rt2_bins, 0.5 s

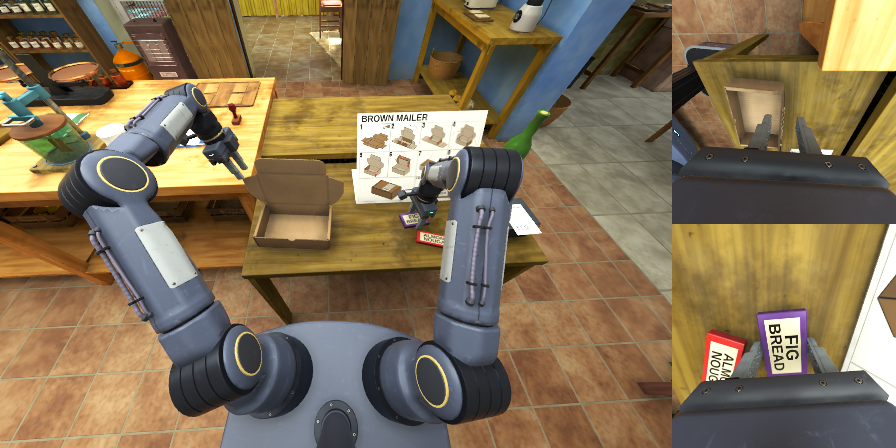R 573 -283 14, 0 0 -100, 97 23 0, 63. L 591 327 216, -1 -27 -96, 100 -1 -1, 34. Base. Head 2 54. Camera 47 3 704, 58 2 -82, 4 -100 0

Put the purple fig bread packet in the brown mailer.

0 128 128 128 128 128 127 122 128 128 128 128 128 128 175 128 128 128 128 128
